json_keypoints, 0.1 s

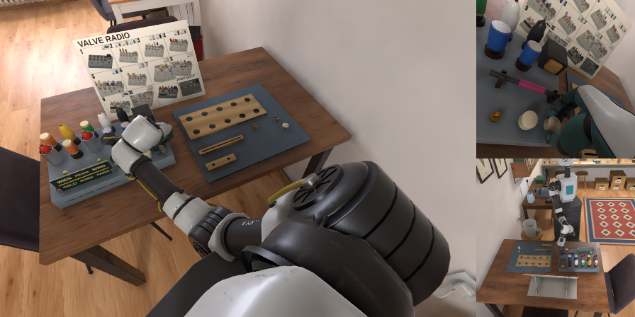R 569 -268 72, -1 -4 -100, 76 -65 2, 18, tips 16 29 124, 24 63 125, 5 61 125, -10 43 56, -22 42 51. Base. Head -49 53. Camera 56 -59 698, 37 -46 -81, -75 -66 2
{"arm": {"points": [569.8, -263.5, 191.9, 554.5, -255.5, 71.6, 583.8, -280.2, 72.3], "thumb": [15.8, 28.8, 124.3], "index": [24.2, 62.7, 125.3], "middle": [5.2, 61.4, 125.5], "ring": [-9.8, 43.4, 56.3], "little": [-21.8, 41.9, 51.0]}, "base": [0.0, 0.0, 0.000], "head": [-0.852, 0.918]}

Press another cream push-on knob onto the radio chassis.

{"arm": {"points": [567.5, -268.5, 220.1, 549.9, -258.4, 99.7, 583.8, -287.1, 100.6], "thumb": [15.8, 24.8, 124.3], "index": [24.2, 66.7, 125.3], "middle": [4.1, 65.4, 125.5], "ring": [-10.0, 42.8, 56.6], "little": [-21.1, 41.0, 51.9]}, "head": [-0.853, 0.916]}
